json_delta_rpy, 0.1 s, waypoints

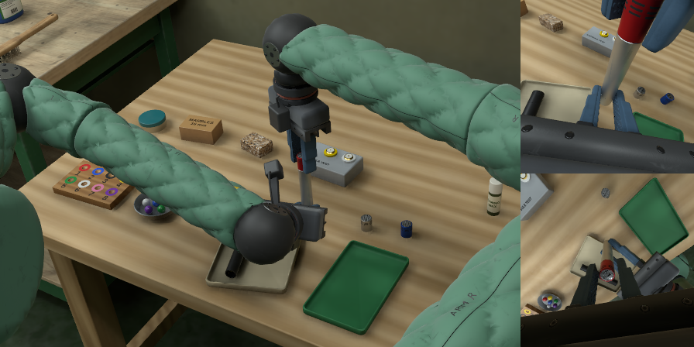R 750 109 188, 0 0 -100, -43 -90 0, 28. L 742 106 88, 83 24 -50, 28 -96 0, 19. Camera -45 -472 900, 61 52 -60, 58 -81 -11

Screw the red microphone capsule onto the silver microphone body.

{"right": {"position": {"x": -0.1, "y": 0.0, "z": 0.0}, "rotation": {"roll": 0.1, "pitch": 0.2, "yaw": 51.7}}, "left": {"position": {"x": -0.3, "y": 0.0, "z": 0.6}, "rotation": {"roll": -0.2, "pitch": 0.8, "yaw": -0.1}, "grip": 0.00}}
